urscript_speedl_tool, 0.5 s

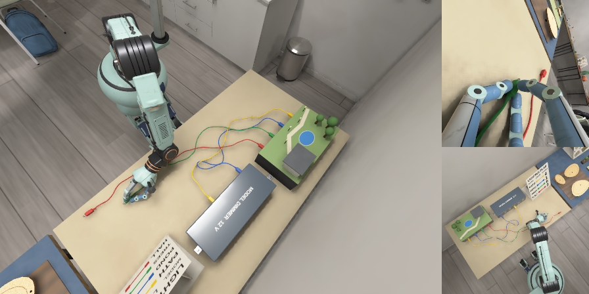R -316 862 201, -59 50 -64, -81 -43 41, 13, tips 0 -14 147, 11 6 147, -13 10 147. Base. Camera 880, 5 89 45, 100 -6 0

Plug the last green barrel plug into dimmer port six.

speedl(in_tool([0.000, 0.000, 0.001, 0.00, 0.00, 0.00]), a=5)
rq_move(255)
set_thumb([0.000, 0.021, -0.010])
set_index([-0.026, -0.015, -0.014])
set_middle([0.025, -0.014, -0.014])
set_base([0.000, 0.000, 0.000])
